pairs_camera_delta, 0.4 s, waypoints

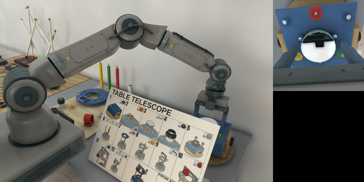R 296 123 859, -1 89 46, 84 26 -48, 96. Base. Camera 619, 1 -89 -45

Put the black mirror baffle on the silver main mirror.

position x=-44 y=-50 z=+12 | base forward=+0 left=+0 turn_left=+0.0
